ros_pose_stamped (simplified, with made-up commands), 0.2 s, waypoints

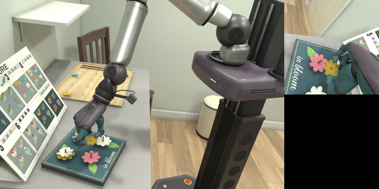R 565 83 892, 0 0 -100, 84 54 0, 20, tips 17 22 106, 17 71 108, 6 44 66, -10 42 58, -22 40 53. Base. Camera 660 720 1429, -33 -82 -48, -94 31 11
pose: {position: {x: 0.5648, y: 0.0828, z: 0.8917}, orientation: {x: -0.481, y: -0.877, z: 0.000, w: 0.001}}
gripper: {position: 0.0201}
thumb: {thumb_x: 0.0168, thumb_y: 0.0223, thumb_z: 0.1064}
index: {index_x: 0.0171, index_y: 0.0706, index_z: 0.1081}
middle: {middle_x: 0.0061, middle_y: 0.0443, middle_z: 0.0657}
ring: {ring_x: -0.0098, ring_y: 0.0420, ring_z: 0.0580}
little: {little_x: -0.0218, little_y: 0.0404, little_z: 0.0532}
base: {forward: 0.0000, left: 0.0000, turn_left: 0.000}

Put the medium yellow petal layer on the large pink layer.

pose: {position: {x: 0.5677, y: 0.1127, z: 0.8828}, orientation: {x: -0.475, y: -0.880, z: -0.003, w: -0.001}}
gripper: {position: 0.0048}
thumb: {thumb_x: 0.0165, thumb_y: 0.0249, thumb_z: 0.1053}
index: {index_x: 0.0171, index_y: 0.0665, index_z: 0.1060}
middle: {middle_x: 0.0061, middle_y: 0.0446, middle_z: 0.0662}
ring: {ring_x: -0.0099, ring_y: 0.0422, ring_z: 0.0586}
little: {little_x: -0.0215, little_y: 0.0404, little_z: 0.0532}
base: {forward: -0.0001, left: -0.0001, turn_left: 0.000}
